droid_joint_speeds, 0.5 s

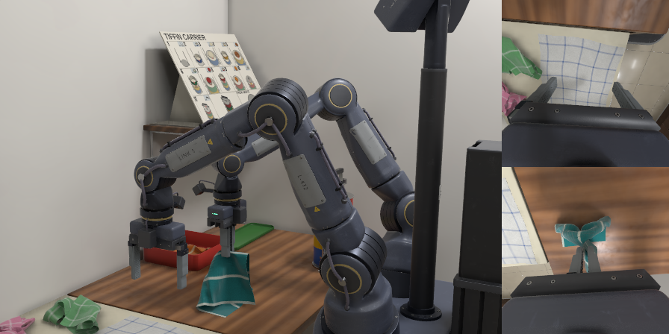R joints -37 43 1 87 -18 64 49, 434 50 134, 0 0 -100, -1 -100 0, 9. L joints 2 19 -7 97 -20 62 -90, 450 311 147, 0 0 -100, -100 1 0, 108. Torso joints 466. Base. Camera -327 1354 625, 46 -87 -18, -88 -47 1

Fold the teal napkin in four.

[-0.01, -0.02, 0.00, -0.02, 0.01, 0.04, -0.01, 0.96, 0.00, 0.00, 0.00, 0.00, 0.00, 0.00, 0.00, 0.02, 0.000, 0.000, 0.000, 0.000]
